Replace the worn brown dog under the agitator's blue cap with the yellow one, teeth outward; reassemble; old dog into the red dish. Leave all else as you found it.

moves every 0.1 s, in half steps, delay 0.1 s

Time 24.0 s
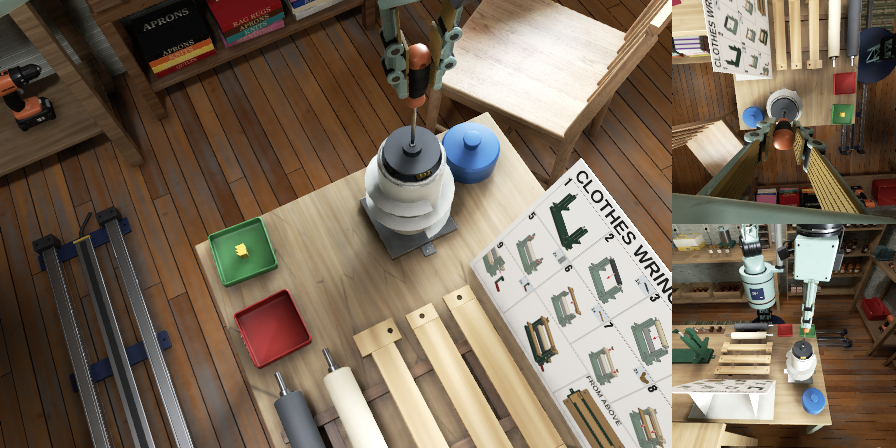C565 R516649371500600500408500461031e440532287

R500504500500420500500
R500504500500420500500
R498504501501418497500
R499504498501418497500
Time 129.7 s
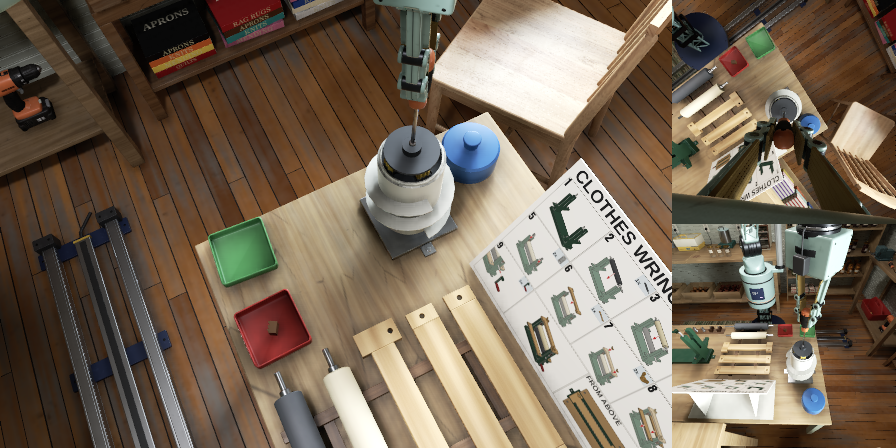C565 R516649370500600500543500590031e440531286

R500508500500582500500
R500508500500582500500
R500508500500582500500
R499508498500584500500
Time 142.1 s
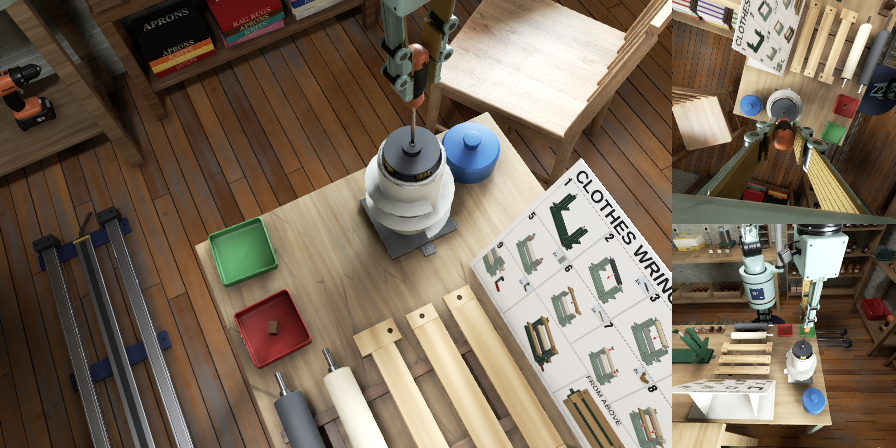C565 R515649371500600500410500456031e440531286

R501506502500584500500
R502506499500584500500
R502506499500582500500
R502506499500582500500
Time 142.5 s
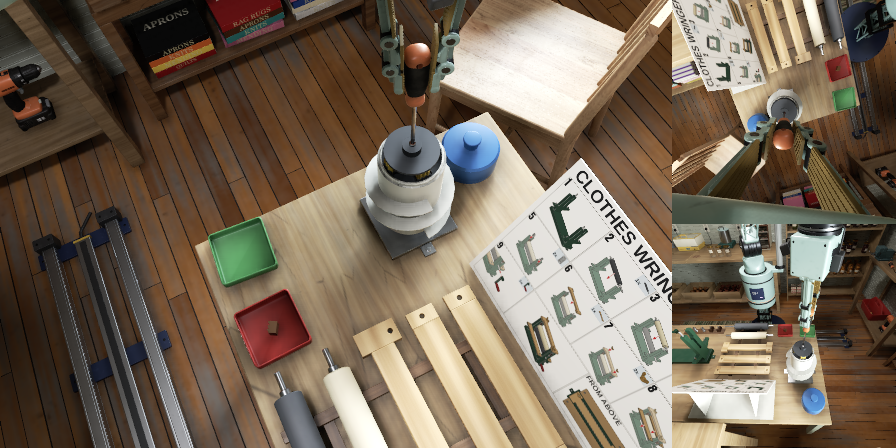C565 R515649371500600500401500517031e440531286

R500506500500582500500
R500506500500582500500
R500506500500582500500
R500506500500584500500
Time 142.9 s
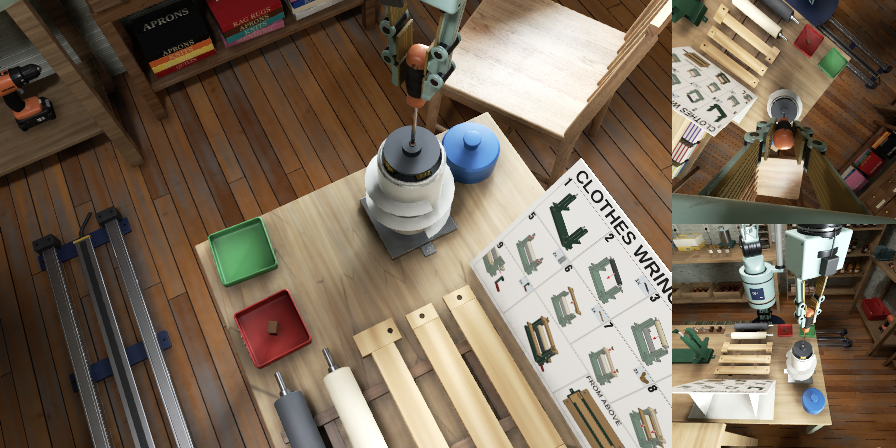C565 R516649371500600500424500565031e440531286

R499506498500582500500
R502506499501582502500
R502506499501582502500
R500506500500584500500
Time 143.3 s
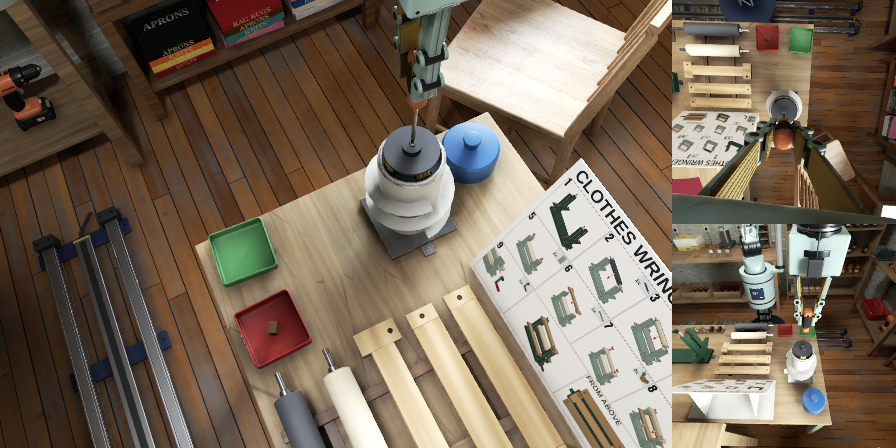C565 R516649371500600500483500598031e440532286

R497506499500584500500
R500506500500582500500
R500506500501582502500
R500506500500582500500
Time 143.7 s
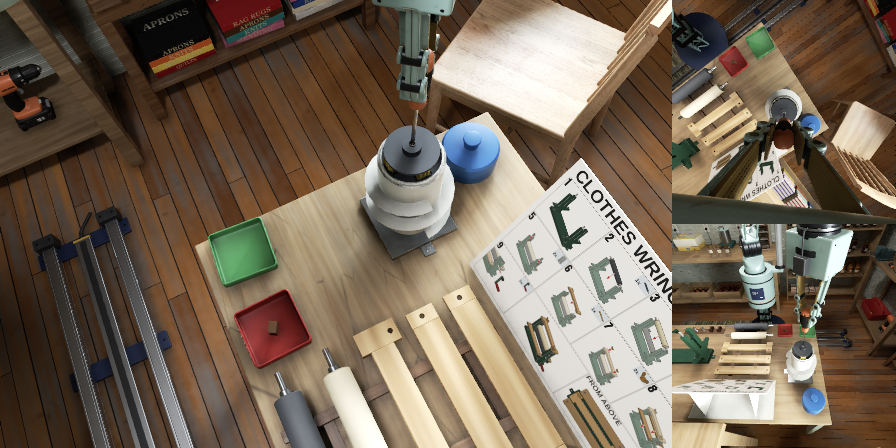C565 R516649370500600500543500590031e440532286

R500506500500582500500
R499506498502584499500
R500506500502582499500
R500506500500582500500
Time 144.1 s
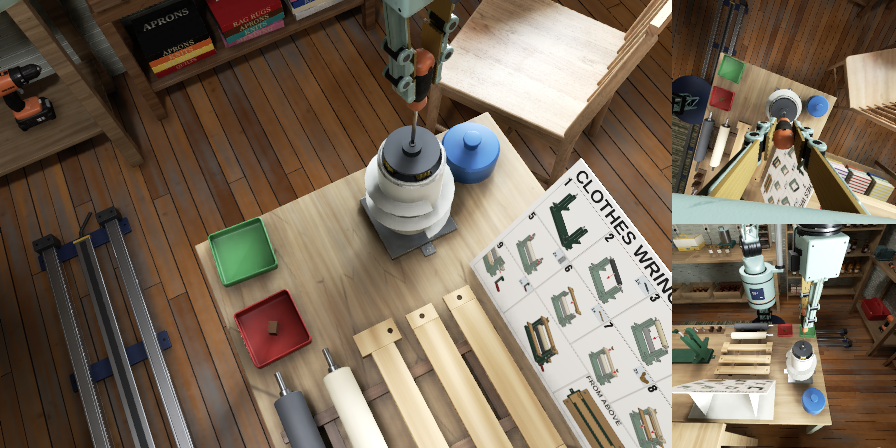C565 R516649370500600500587500549031e440531286

R500506500500582500500
R500506500502582499500
R498506501502582499500
R501506502500584500500
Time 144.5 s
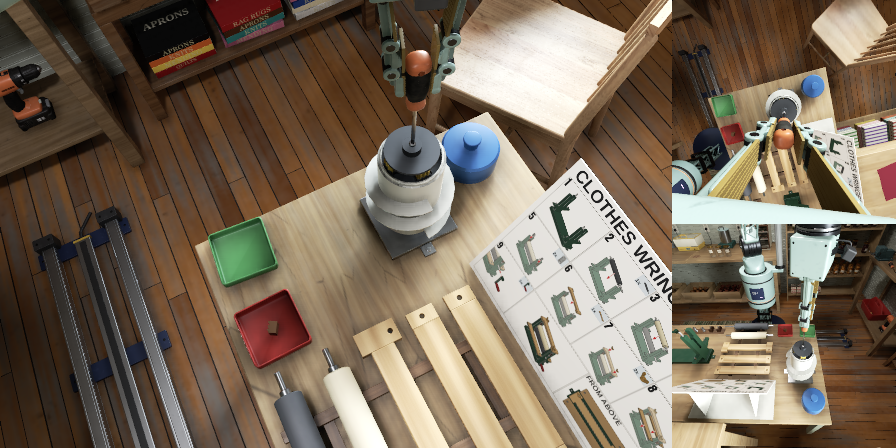C565 R515649370500600500599500490031e440531286

R500506500500568500500
R500506500502534499500
hold
R500506500500502500500
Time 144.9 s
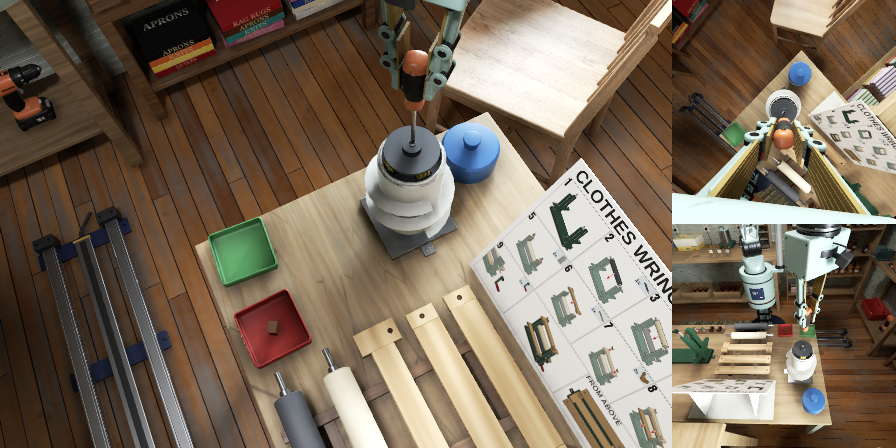C565 R515649370500600500588500453031e440531286

hold
hold
R500498500
R501492502500496500500
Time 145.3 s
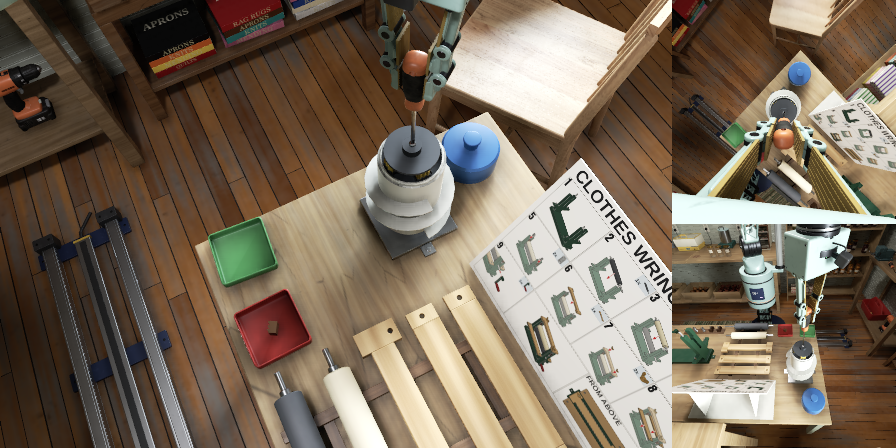C565 R515649370500600500588500453031e440531286

R500492500500466500500
R500496500500434500500
R500500500500422500500
R500498500500420500500
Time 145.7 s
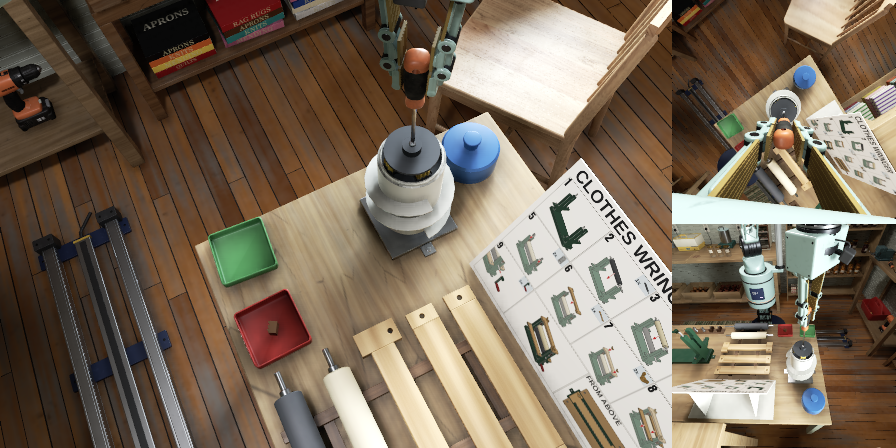C565 R515648370500600500599500485031e440531286

R500498500500420500500
R500500500500420500500
R500500500500420500500
R500500500500420500500
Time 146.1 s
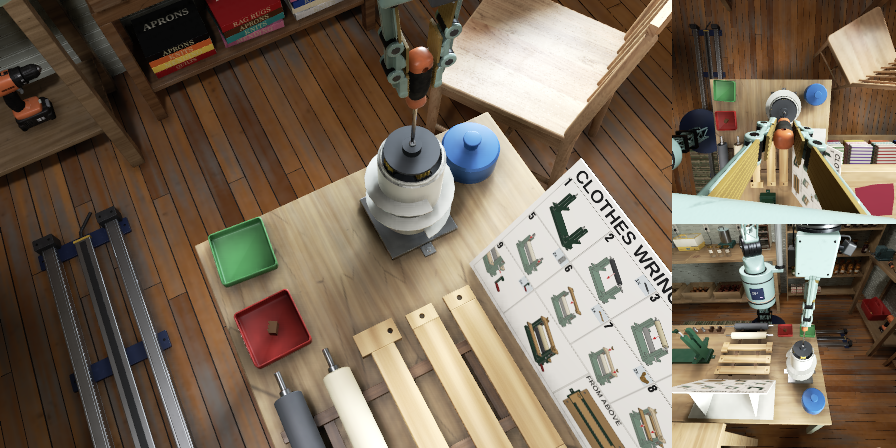C565 R515648370500600500590500544031e440531286

R500500500500420500500
R501500502500420500500
R501498502500420500500
R500500500500420500500
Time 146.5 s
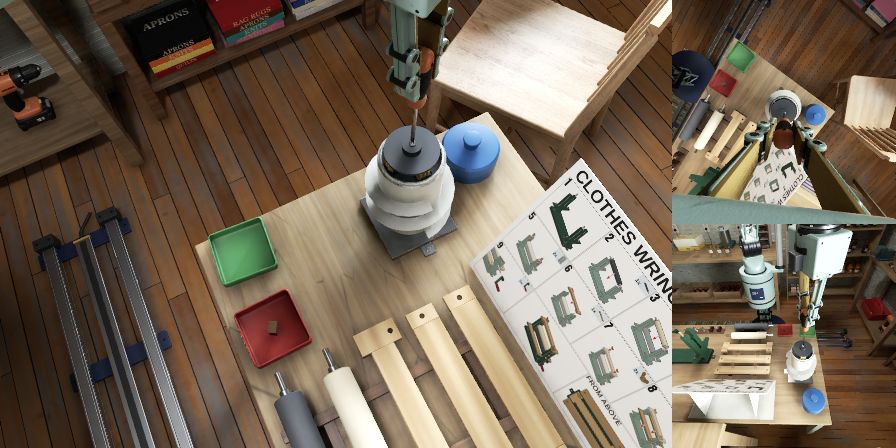C565 R515648371500600500548500588031e440531286

R500500500500420500500
R500500500500420500500
R500500500500420500500
R500500500499420498500
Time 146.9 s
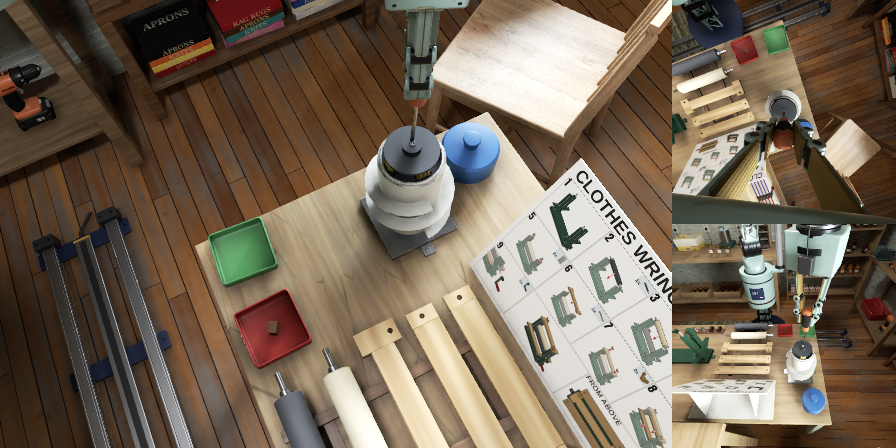C565 R515648371500600500488500599031e440531286

R500500500499420498500
R500498500500418500500
R500498500500420500500
R500500500500420500500
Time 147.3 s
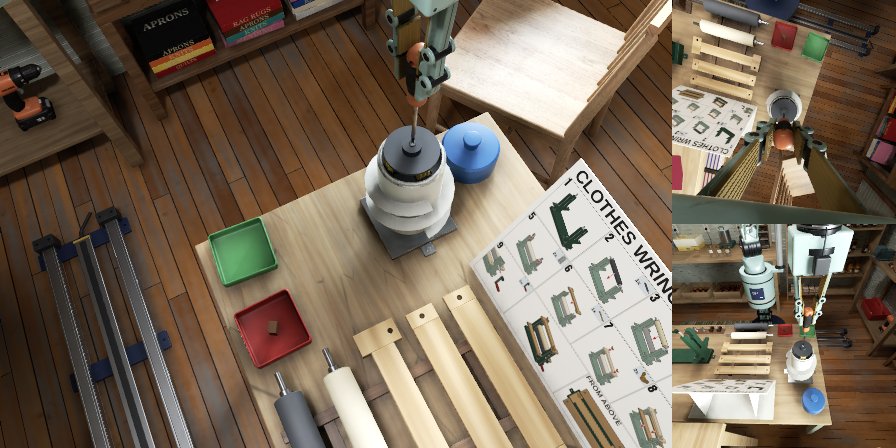C565 R516648371500600500433500574031e440531286

R498500501500420500500
R500500500500420500500
R500500500500420500500
R500500500500420500500
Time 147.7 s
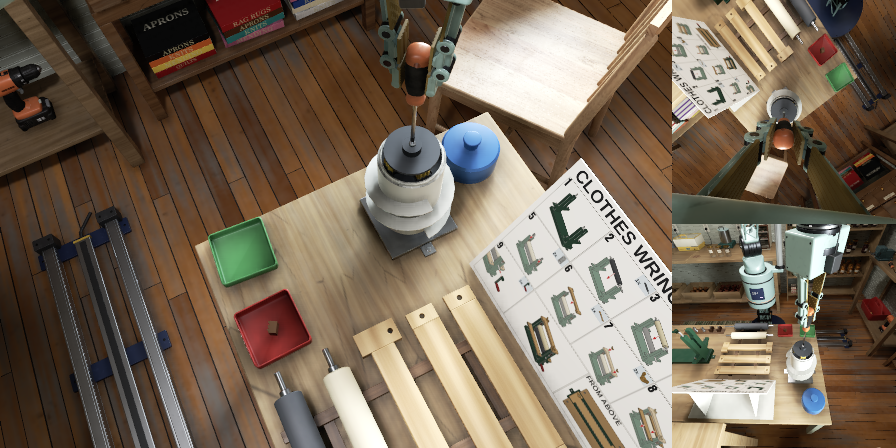C565 R515648371500600500402500522031e440531286

R498500501500420500500
R498498501500418500500
R500498500499418498500
R500500500500420500500
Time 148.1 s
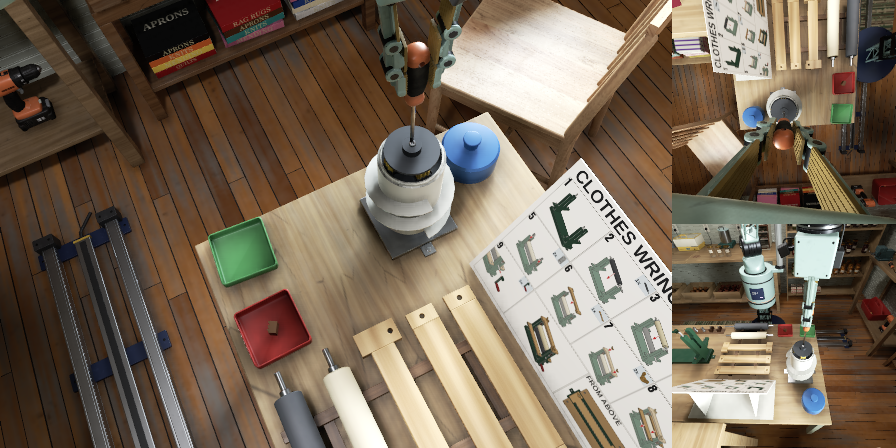C565 R515648371500600500408500461031e440531286

R500500500500420500500
R500500500500420500500
R499502498500430500500
R500508500500460500500
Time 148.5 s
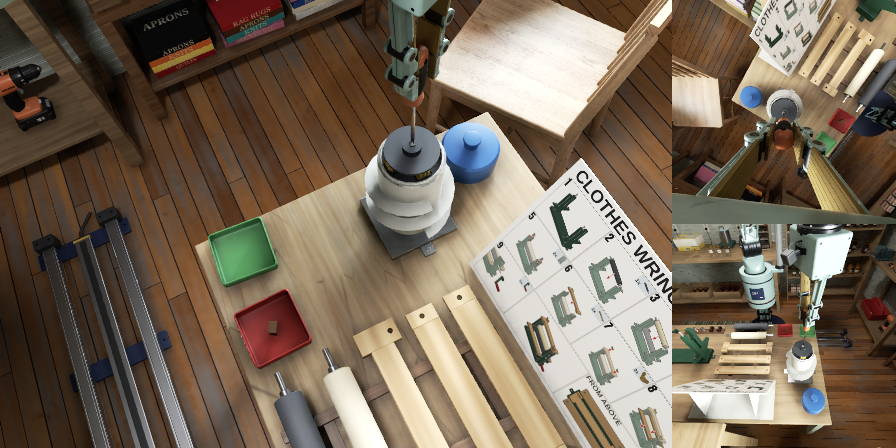C565 R515648371500600500446500416031e440531286

R500512500500498500500
R500508500500540500500
R500506500500570500500
R500506500500580500500
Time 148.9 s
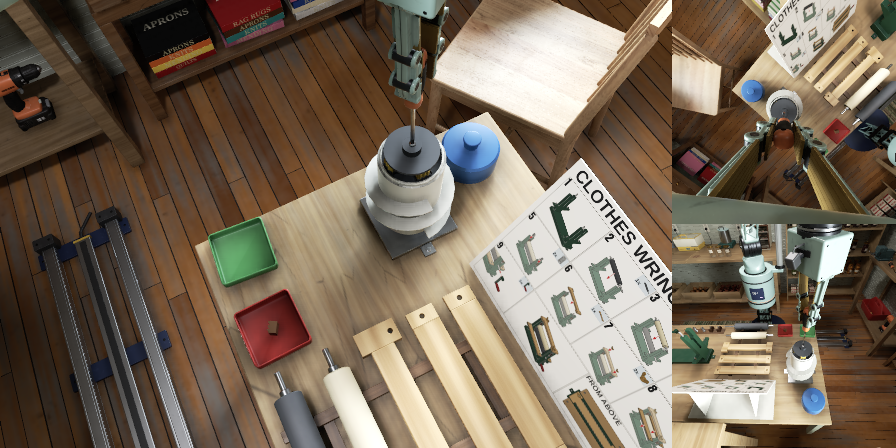C565 R515649371500600500439500421031e440531286

R500506500500582500500
R500506500500584500500
R500506500500584500500
R500506500500582500500
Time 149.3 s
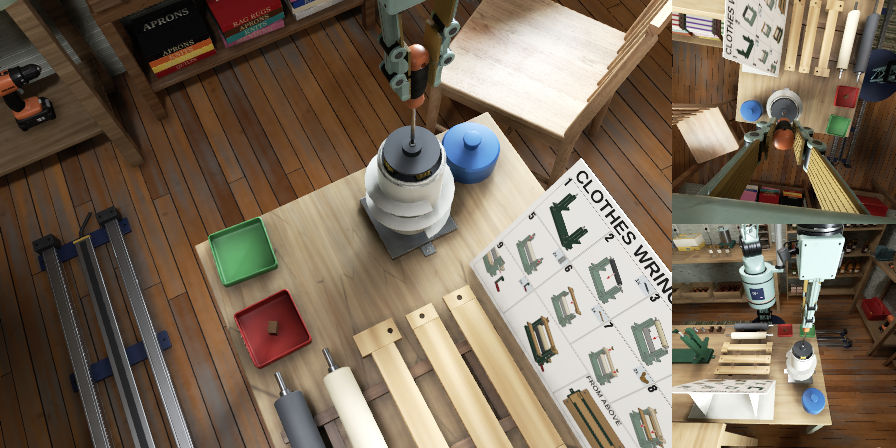C565 R515649371500600500407500464031e440531286

R500506500500582500500
R503506501500582500500
R502506499500582500500
R500506500500582500500
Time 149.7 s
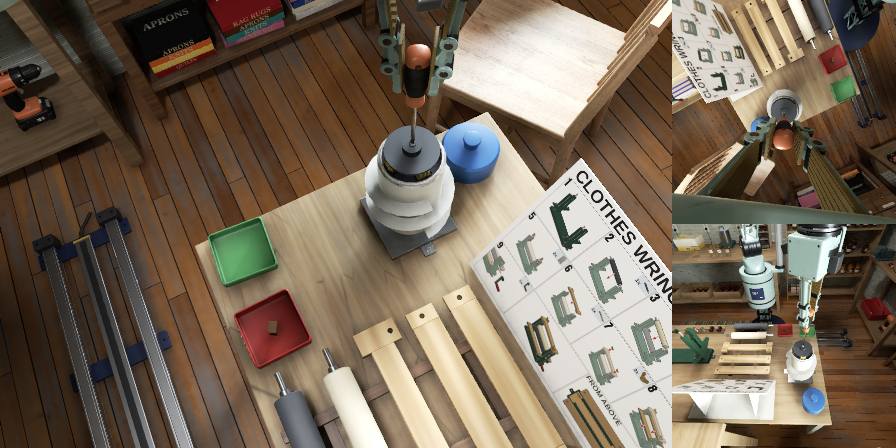C565 R515649371500600500405500532031e440532286

R500506500500582500500
R500506500500582500500
R500506500500582500500
R500506500500584500500
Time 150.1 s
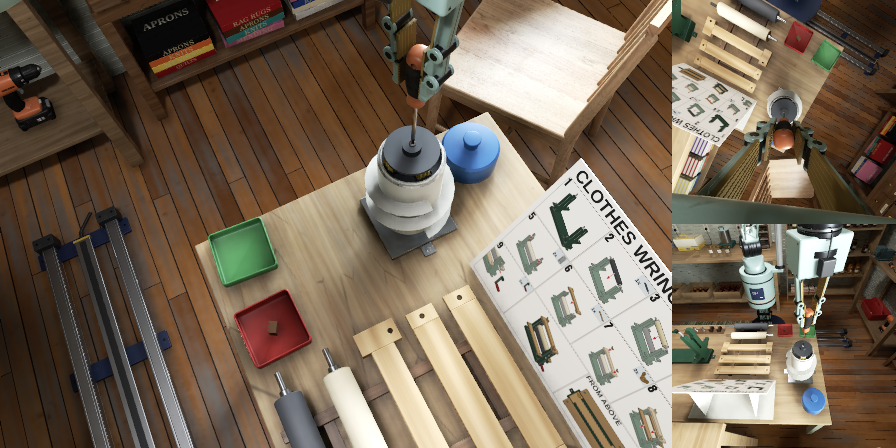C565 R515649371500600500441500580031e440531286

R502506499501584502500
R499506498500582500500
R499506498500582500500
R500506500500582500500
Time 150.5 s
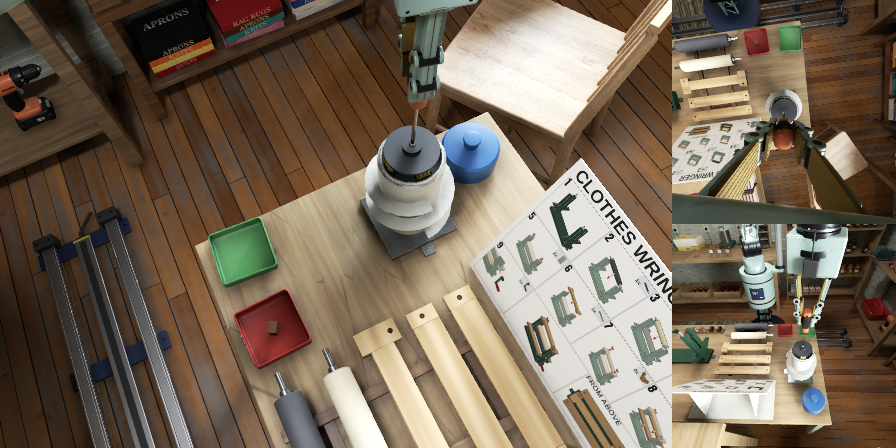C565 R516649371500600500498500600031e440531286

R500506500501582502500
R500506500501582502500
R500506500500582500500
R500506500500582500500
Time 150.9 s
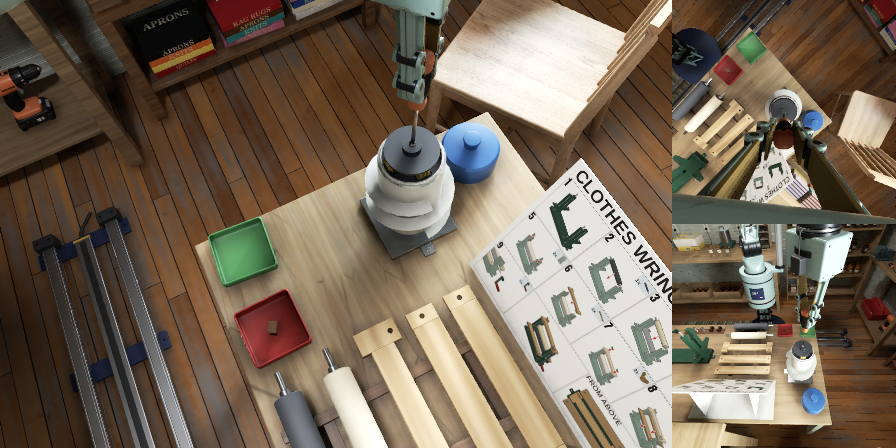C565 R516649370500600500556500583031e440531286

R500506500500582500500
R499506498502582499500
R499506498502582499500
R500506500500584500500
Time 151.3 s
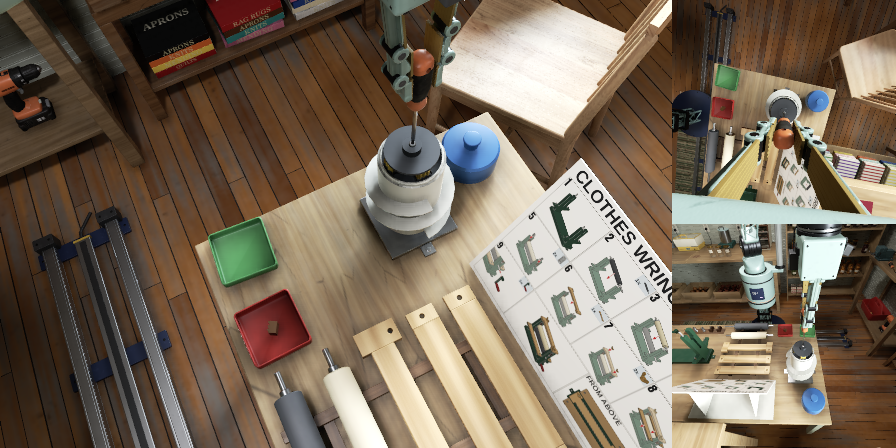C565 R516649370500600500591500542031e440531286

R501506502501584502500
R500506500500582500500
R497506499502582499500
R498506501500568500500
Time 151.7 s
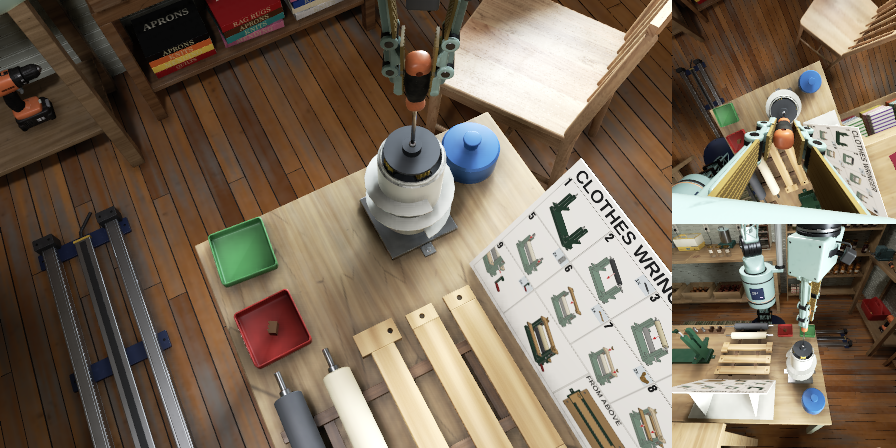C565 R515649370500600500598500482031e440531286

R501506502500534500500
R500506500500510500500
hold
hold
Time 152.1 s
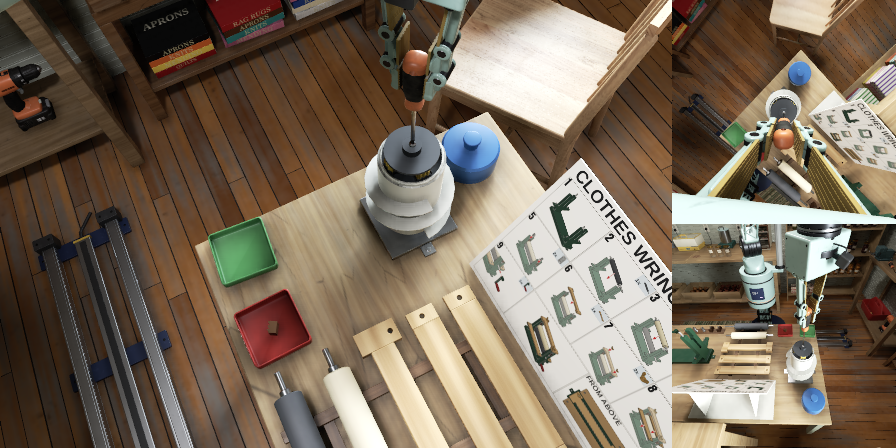C565 R515649370500600500588500453031e440531286

R500498500
R501492502500496500500
R500492500500466500500
R500496500500434500500
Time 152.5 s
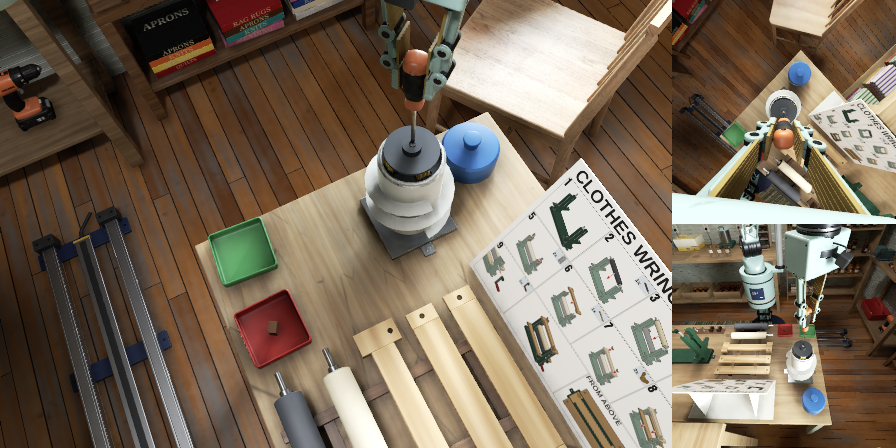C565 R515649370500600500590500457031e440531286

R500500500500422500500
R500498500500420500500
R500498500500420500500
R500500500500420500500
